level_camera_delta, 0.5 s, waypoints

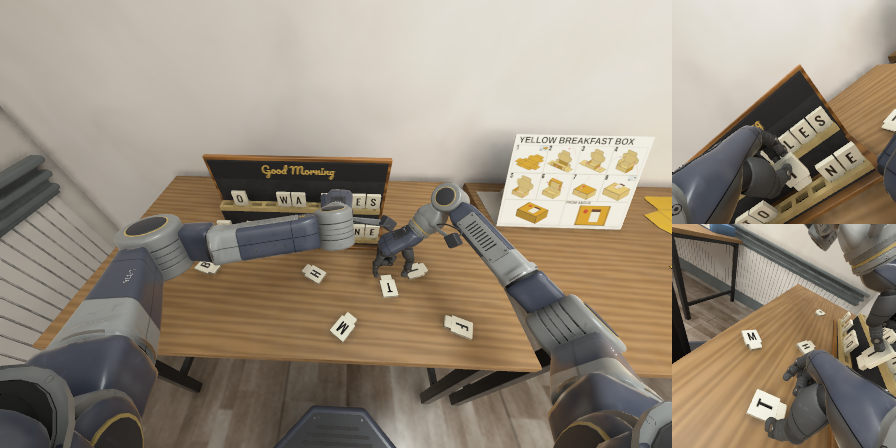R 144 553 346, -1 97 -24, -100 -2 -3, 38, tips 15 10 124, 15 83 125, 6 43 74, -10 40 66, -21 39 59. L 19 463 465, 0 94 35, -4 35 -93, 4, tips 18 -50 120, 22 -69 126, 4 -69 126, -10 -40 67, -21 -39 59. Base. Camera 1419, 0 72 69, 100 0 0

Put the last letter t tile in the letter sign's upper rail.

R502520500499494499500t500500500i500500500m500500500r500500500l500500500 L501509521501500501496t501482490i499513497m501507497r500500500l500500500 B500500500
